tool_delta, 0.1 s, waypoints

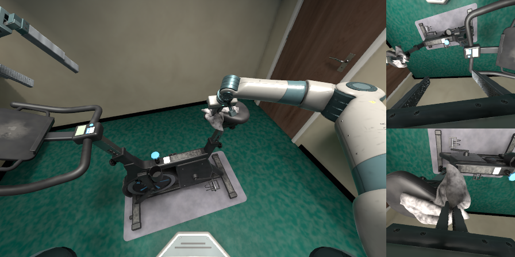R 121 510 591, -8 89 45, -98 0 -18, 10. L -396 181 373, 12 88 45, -96 22 -18, 128. Base. Head 0 47. Camera 1506, 0 73 68, 100 0 0

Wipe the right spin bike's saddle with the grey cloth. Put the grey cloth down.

R504544507499500499497 L500500500500500500500 B500500500
